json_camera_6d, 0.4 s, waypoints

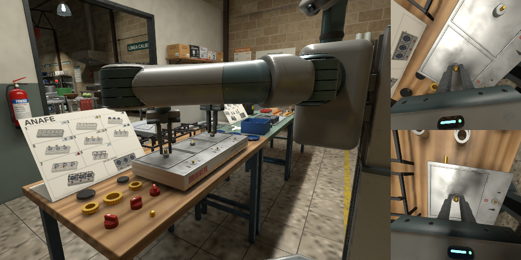R 93 6 1168, 2 97 23, 81 11 -57, 24. L -122 84 862, 3 97 23, 99 -7 16, 24. Base. Camera 375, -3 -97 -23
{"right": {"position": [0.093, 0.006, 1.168], "rotation": [0.579, -0.199, 0.791, 0.815, 0.112, -0.569], "gripper": 0.024}, "left": {"position": [-0.122, 0.084, 0.862], "rotation": [-0.169, -0.218, 0.961, 0.985, -0.069, 0.157], "gripper": 0.024}, "base": [0.000, 0.000, 0.000]}

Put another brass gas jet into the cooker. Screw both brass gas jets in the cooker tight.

{"right": {"position": [0.093, 0.006, 1.167], "rotation": [-0.271, -0.209, 0.940, 0.962, -0.088, 0.258], "gripper": 0.024}, "left": {"position": [-0.121, 0.085, 0.863], "rotation": [-0.875, -0.083, 0.477, 0.483, -0.218, 0.848], "gripper": 0.024}, "base": [0.000, 0.000, 0.000]}
